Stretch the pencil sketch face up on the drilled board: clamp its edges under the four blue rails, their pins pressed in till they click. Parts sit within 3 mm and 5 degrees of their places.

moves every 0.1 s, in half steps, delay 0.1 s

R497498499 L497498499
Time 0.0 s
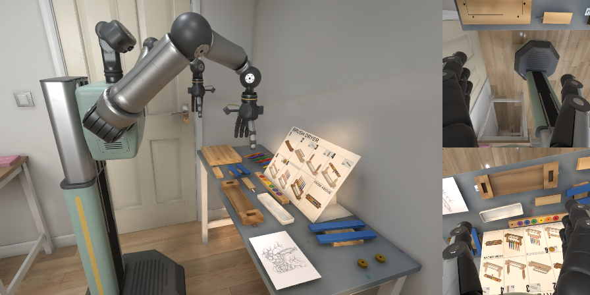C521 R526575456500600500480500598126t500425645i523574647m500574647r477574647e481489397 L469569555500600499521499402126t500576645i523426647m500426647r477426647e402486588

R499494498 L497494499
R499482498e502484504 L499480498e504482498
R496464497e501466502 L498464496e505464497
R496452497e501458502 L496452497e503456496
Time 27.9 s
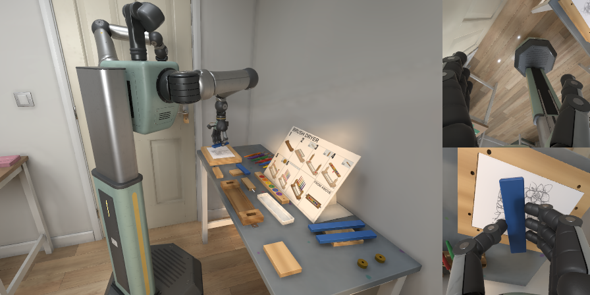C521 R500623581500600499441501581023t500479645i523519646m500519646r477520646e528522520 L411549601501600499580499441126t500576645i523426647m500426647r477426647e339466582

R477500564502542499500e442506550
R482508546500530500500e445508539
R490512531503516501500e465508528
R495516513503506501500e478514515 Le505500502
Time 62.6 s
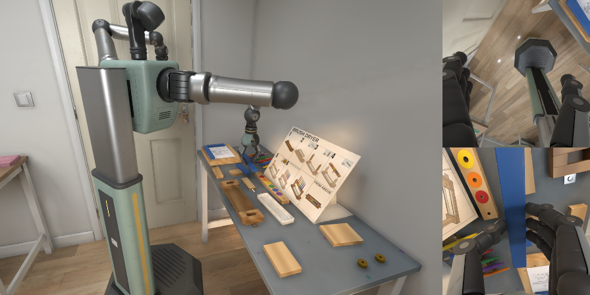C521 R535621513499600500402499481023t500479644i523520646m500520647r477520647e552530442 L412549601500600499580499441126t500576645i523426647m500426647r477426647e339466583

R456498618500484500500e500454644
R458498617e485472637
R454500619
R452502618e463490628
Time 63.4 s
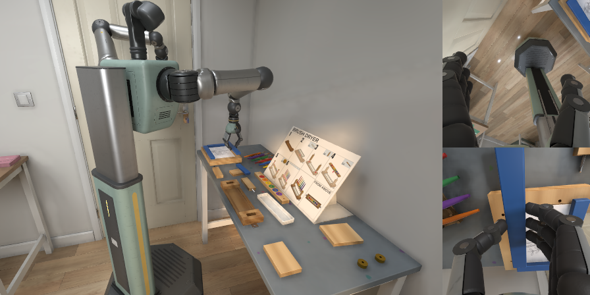C521 R517622565500600499404499471023t500479644i523520646m500520647r477520647e543520500 L411550601500600499580499441126t500576645i523426647m500426647r477426647e339466582

R474514563e458512560
R487522533
R495516513
hold
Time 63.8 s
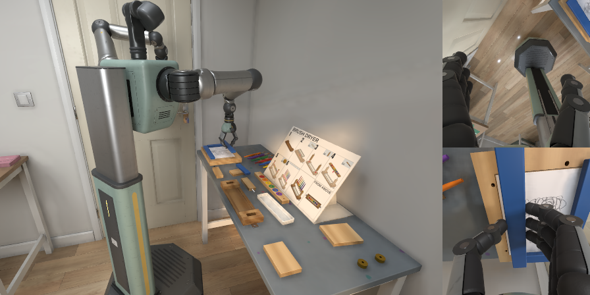C521 R512626577500600499404500471023t500479644i523520646m500520647r477520647e534522514 L411549601501600499580499441126t500576645i523426647m500426647r477426647e339466582

hold
hold
R499498498
hold
hold
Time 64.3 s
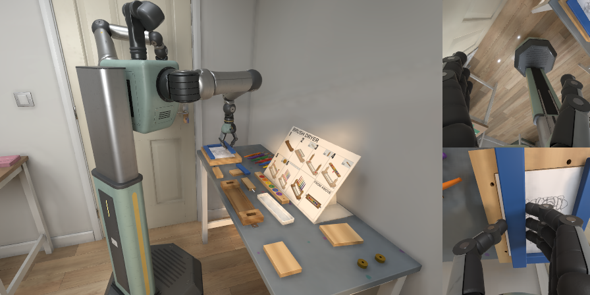C521 R512627577500600500404500471023t500479644i523520646m500520647r477520647e533523514 L411549601501600499580499441126t500576645i523426647m500426647r477426647e339466582

R503498496
hold
hold
hold
R509500514
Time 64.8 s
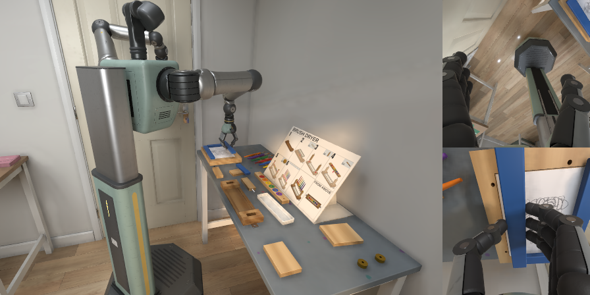C521 R513627577500600500404500471023t500479644i523520646m500520647r477520647e534523514 L411549601501600499580499441126t500576645i523426647m500426647r477426647e339466582

R519504531
R524508537501500502500
R524510537503500501500
R516512524t500514495m500491497r500491497
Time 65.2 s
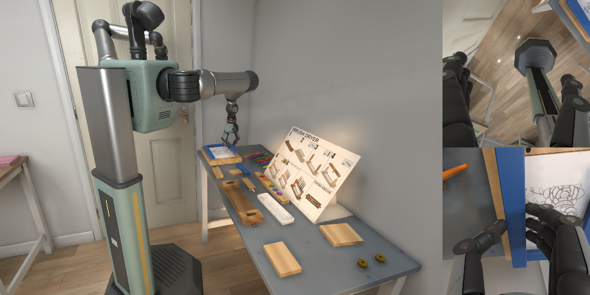C521 R517628584499600500404499471023t500479644i523520646m500520647r477520647e531525518 L411549601501600499580499441126t500576645i523426647m500426647r477426647e339466582

R508516507
R502514499
R501512497
R501510497
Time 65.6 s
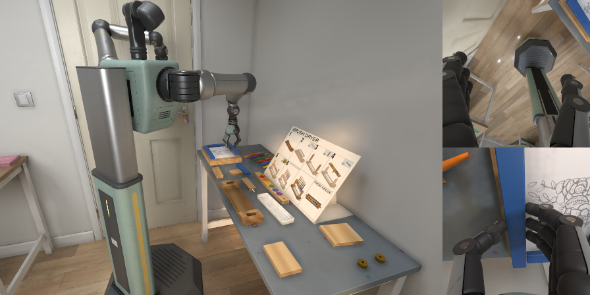C521 R519632587499600500404500471023t500479645i523520646m500519647r477519647e528527520 L411549601501600499580499441126t500576645i523426647m500426647r477426647e339466582

R499510498
R499510498
R498508496
R500504496
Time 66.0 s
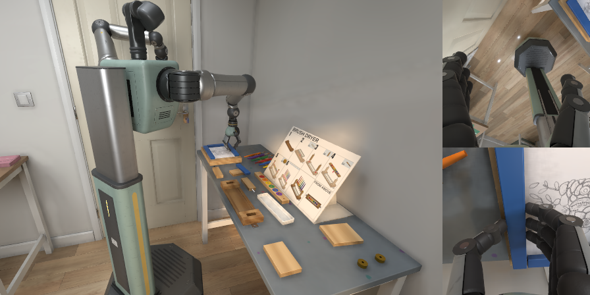C521 R519634587499600501404500471023t500479645i523520646m500519647r477519647e528529520 L411549601501600499580499441126t500576645i523426647m500426647r477426647e339466582

hold
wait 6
Rt500507498i500496499m500496499r500496499
Rt500499500i500499500m500499500r500499500
Ri500501500m500501500r500501500
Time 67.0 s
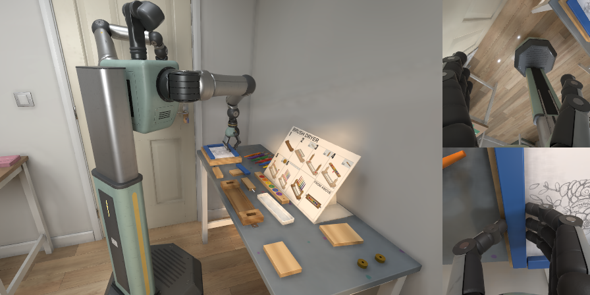C521 R519635587499600501404500471023t500479645i523520647m500520647r477520647e528529520 L411549601501600499580499441126t500576645i523426647m500426647r477426647e339466582

hold
Rt500500499i500501500m500501500r500501500
Rt500499500i500502500m500501500r500501500
R500498496t500496500i500504500m500504500r500504500
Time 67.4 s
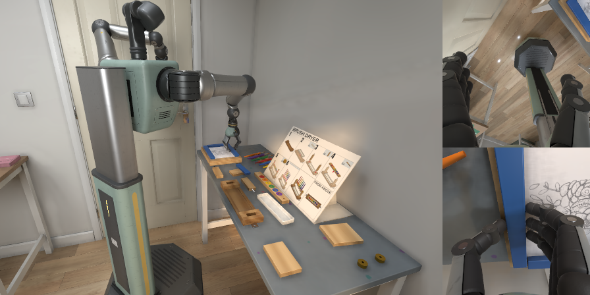C521 R519635587500600501404500471026t500477645i523521647m500521647r477521647e528529520 L411549601501600499580499441126t500576645i523426647m500426647r477426647e339466582

hold
hold
Rt500499500
R499494498
R501488497
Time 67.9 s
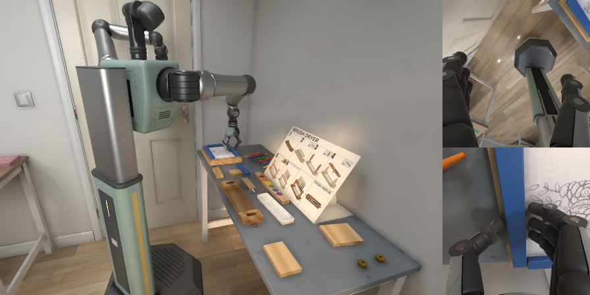C521 R519635586500600501404500471034t500473645i523525647m500525647r477525647e528529520 L411549601501600499580499441126t500576645i523426647m500426647r477426647e339466582

R501482497
R501480497
R506482499
R517488503
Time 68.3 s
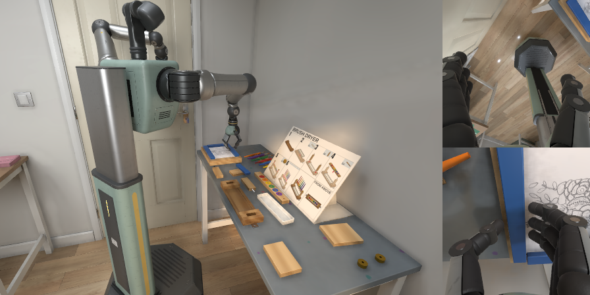C521 R519632587500600501404500471034t500473645i523525647m500525647r477525647e528527520 L411549601501600499580499441126t500576645i523426647m500426647r477426647e339466582

R523496507
R526502508
R520506504
R509508500
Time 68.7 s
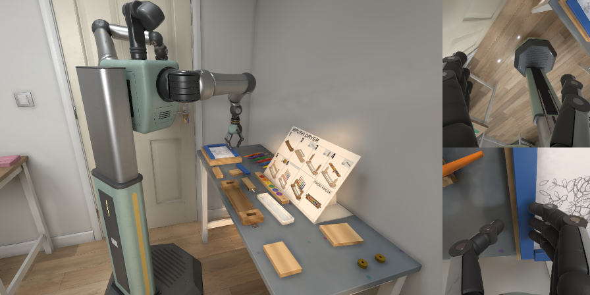C521 R523631588499600500404500471034t500473645i523525647m500525647r477525647e528527521 L411549601501600499580499441126t500576645i523426647m500426647r477426647e339466582

R501510497
R498512496
R498518496m500501500
R501524497r500501500
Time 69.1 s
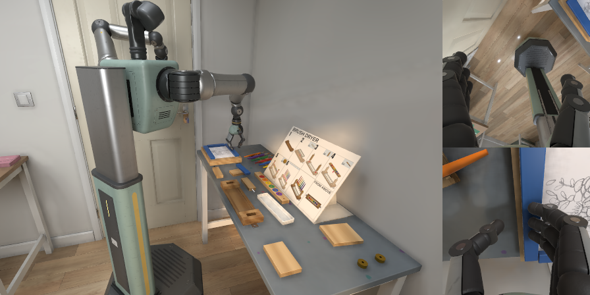C521 R524632589499600501404500471033t500473645i523525646m500525647r477525647e527528521 L411549601501600499580499441126t500576645i523426647m500426647r477426647e339466582

R501530497i500502501r500502500
R503536496m500503501
R503538496i500503502r500503501
Rr500504502
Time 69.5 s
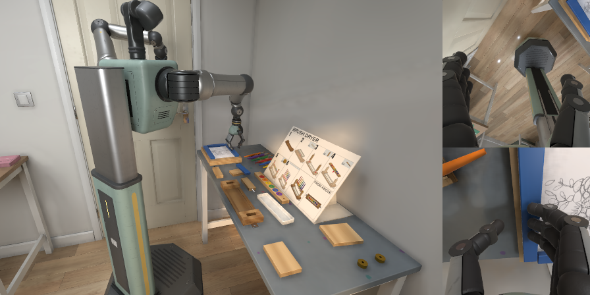C521 R524633589498600500404498471032t500473645i523524645m500524645r477523645e526529522 L411549601501600499580499441126t500576645i523426647m500426647r477426647e339466583

R503536496i500504503m500504502
Rm500504503r500504502
Ri500504504m500504503r500504503
R503524496r500505503
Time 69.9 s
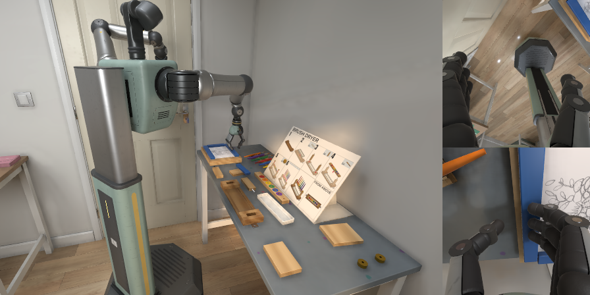C521 R524633589497600500404497471033t500473645i523524645m500524645r477524645e526530522 L411549601501600499580499441126t500576645i523426647m500426647r477426647e339466583

R501502497i500504504m500505503
R501478484i500504503m500504503
R503452463503498496500m500503502
R510446431503496496500t500498500i500500499m500499499r500500499e553454439
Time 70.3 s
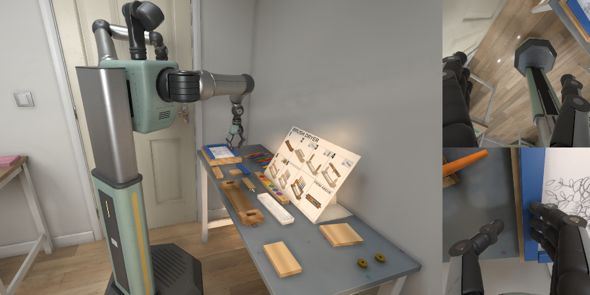C521 R525631588498600499404498471037t500473645i523528648m500528648r477528648e528528521 L412550602500600499581499441126t500576645i523426647m500426647r477426647e339466583

R513468397501494497500i500499498m500498498r500498499
R517490377500494500500t500499500r500498499
R519498376500494500500i500499499
R520500378498494501500
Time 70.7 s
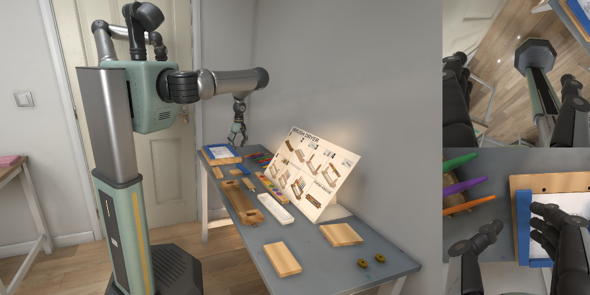C521 R527624572500600500405500468037t500472645i523527647m500527647r477527647e542520502 L411549601501600499580499441126t500576645i523426647m500426647r477426647e338466582

R520500378498494501500
R517500377498494501500e533492396
R516500380500494500500
R516502389500496500500
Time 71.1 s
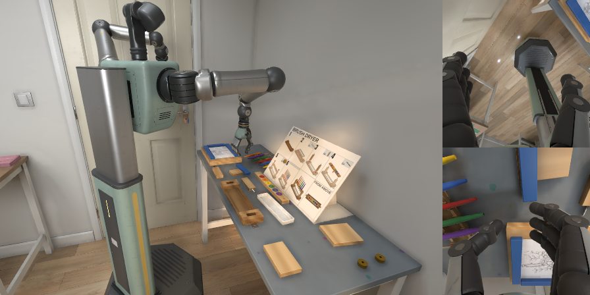C521 R532624541500600500407500463037t500472645i523527647m500527647r477527647e551519478 L412549601501600499580499441126t500576645i523426647m500426647r477426647e339466582

R512508404497496499500
R510514433497496499500
R506526462
R501524484
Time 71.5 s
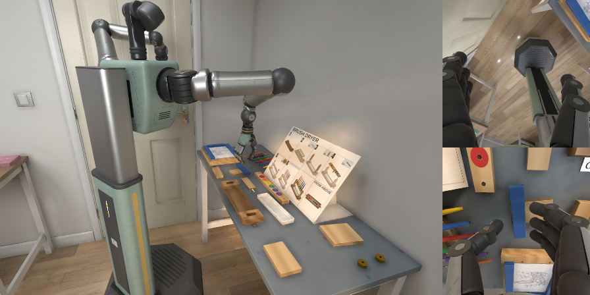C521 R535626521500600500408500460037t500472645i523527647m500527647r477527647e554520459 L412549601501600499580499441126t500576645i523426647m500426647r477426647e339466582

R499512494
hold
hold
hold
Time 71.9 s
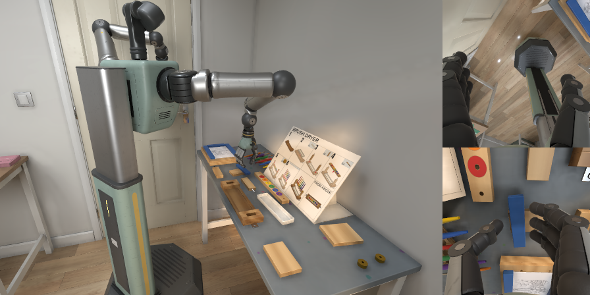C521 R535629519500600500408500460037t500472645i523527647m500527647r477527647e554522457 L412549601500600499580499441126t500576645i523426647m500426647r477426647e339466582

hold
R496500502
hold
hold
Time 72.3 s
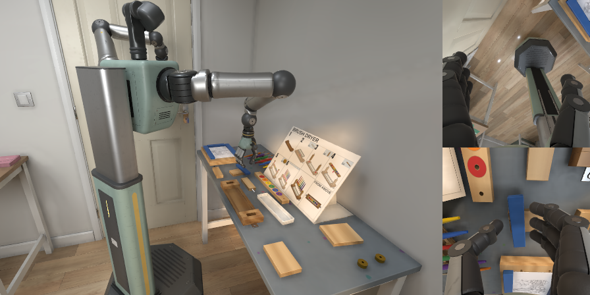C521 R535629519500600500408500460037t500472645i523527647m500527647r477527647e554522458 L412549601501600499580499441126t500576645i523426647m500426647r477426647e339466582

R498498501
hold
hold
R494510510
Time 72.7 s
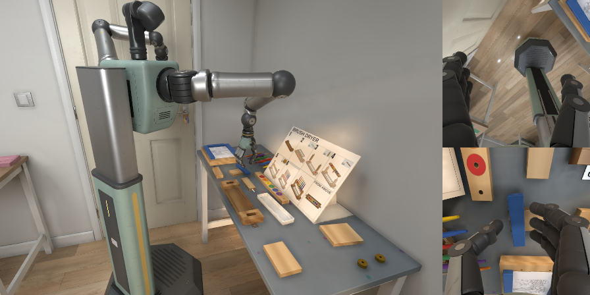C521 R535629519500600500408500460037t500472645i523527647m500527647r477527647e554522458 L412549601501600499580499441126t500576645i523426647m500426647r477426647e339466582

R487520519
R484526523
R486528522
R492526515e499508527
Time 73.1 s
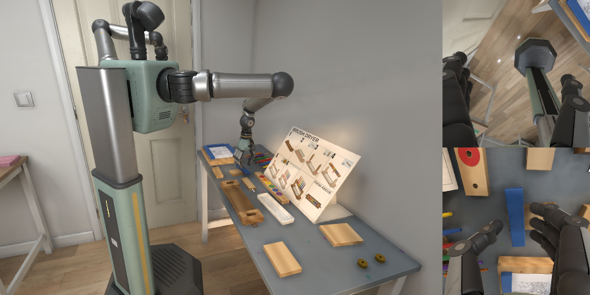C521 R533633523500600499408500460037t500472645i523527647m500527647r477527647e554524464 L412549601501600499580499441126t500576645i523426647m500426647r477426647e339466582

R495520509e499502521
R495516504e499504516
R495514504e498510510 Le504500500
R498508501
